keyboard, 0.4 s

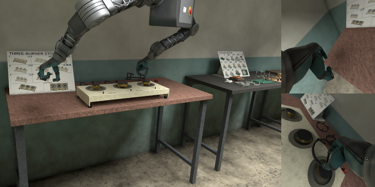R 30 339 1698, 0 100 0, -86 0 50, 24, tips 14 20 124, 14 73 125, 6 45 62, -11 43 55. L -453 313 1218, 0 100 1, 100 0 -4, 18, tips 17 -24 106, 17 -71 107, 6 -43 74, -10 -40 66. Base. Camera 490, 2 27 96, 100 -6 0

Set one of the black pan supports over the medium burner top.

R> d67 r1 s1 q13 x15
